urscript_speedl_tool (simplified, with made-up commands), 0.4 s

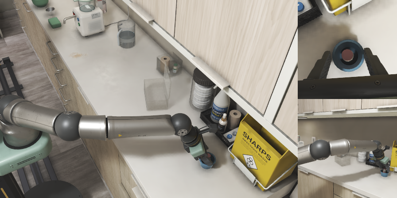R 226 965 697, 53 85 6, 9 1 -100, 60. Base. Camera 1024, 0 69 72, 100 0 0

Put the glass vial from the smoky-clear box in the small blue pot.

speedl(in_tool([0.016, -0.001, -0.095, 0.00, 0.00, 0.00]), a=5)
rq_move(116)
set_base([0.000, 0.000, 0.000])
